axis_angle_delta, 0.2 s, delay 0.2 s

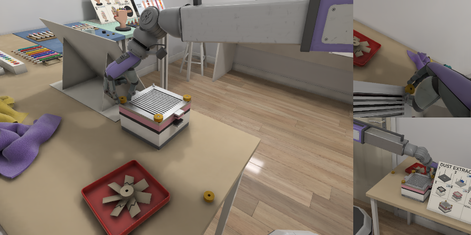R 808 113 879, 0 0 -100, 54 84 0, 20, tips 15 29 121, 23 64 122, 6 64 122, -8 31 77, -18 32 69. Base. Camera 391 517 1216, 40 -71 -58, -85 -52 5

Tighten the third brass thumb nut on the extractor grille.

position: 0.0 0.1 0.0; rotation: -0.01 0.01 -1.00 32.3; gripper: 0.3; thumb: 0.1 1.3 -0.4; index: -0.1 -0.7 -0.2; middle: 0.0 -0.6 -0.2; ring: 0.0 -0.2 -0.5; little: 0.2 -0.2 -0.7
base: 0.0 0.0 0.0
